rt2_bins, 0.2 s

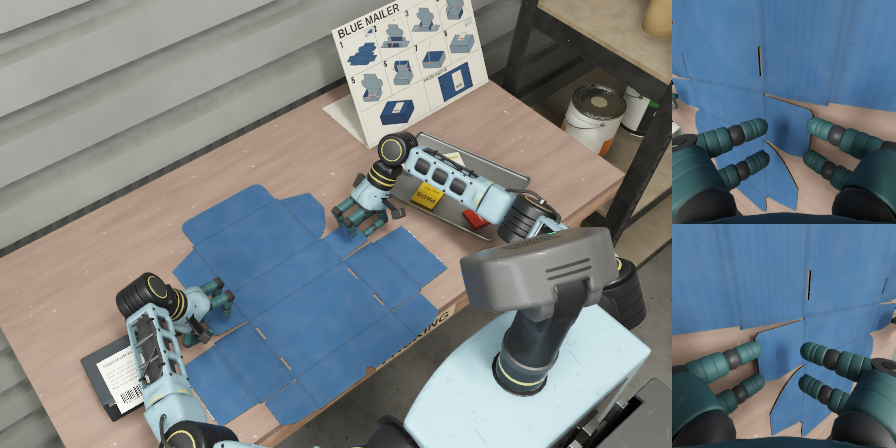R 588 -167 26, -1 55 -84, 0 84 55, 33, tips 19 -28 112, 19 22 109, -19 22 109, -19 -27 112. L 586 173 27, 0 -55 -84, -1 84 -55, 33, tips 19 28 112, 19 -22 109, -19 -22 109, -19 27 111. Base. Camera -116 428 1193, 50 -39 -78, -62 -79 0

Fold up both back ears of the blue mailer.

0 128 132 138 128 128 128 188 128 128 128 128 128 128 128 128 128 128 128 128 128 124 138 128 128 128 187 128 128 128 128 128 128 128 128 128 128 128 128 128 128 128
